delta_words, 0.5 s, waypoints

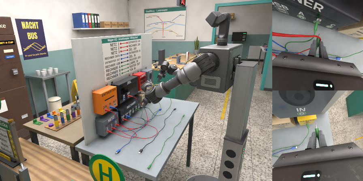R 224 517 1856, -22 84 50, 45 -37 81, 11. L 54 671 1549, -29 88 38, 47 -21 85, 10. Base. Camera 1622, -1 32 95, 100 3 0

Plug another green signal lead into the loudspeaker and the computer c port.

R up 1 close 10 L left 1 down 1 close 10 B500500500
